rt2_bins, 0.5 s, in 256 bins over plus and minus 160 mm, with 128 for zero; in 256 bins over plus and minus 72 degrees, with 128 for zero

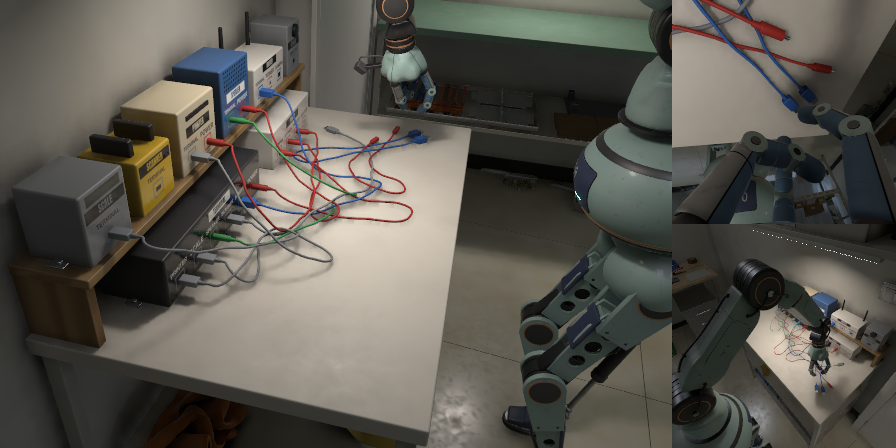R 455 -95 91, -18 -24 -95, -36 -89 29, 36, tips 0 28 102, 22 12 147, -21 12 147. Base. Camera 337 1135 565, 18 -82 -54, -97 -24 4

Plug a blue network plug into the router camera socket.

0 109 117 97 119 125 101 191 128 128 128 128 128 128 128 128 128 128 128 128
